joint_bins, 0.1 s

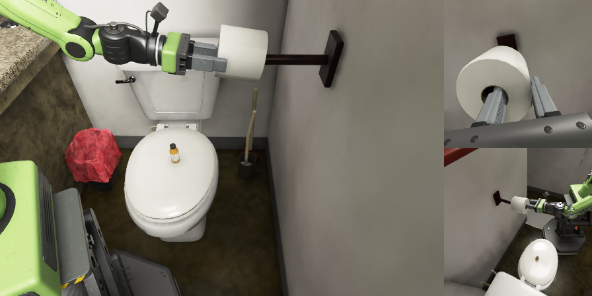R joints 17 70 -43 105 40 1 -98, 170 -507 968, -45 -88 -16, -89 46 0, 40. Torso joints 189. Camera -343 -255 1276, 63 -31 -72, -45 -89 -1

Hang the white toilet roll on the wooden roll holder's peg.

132 135 127 123 131 126 131 105 128
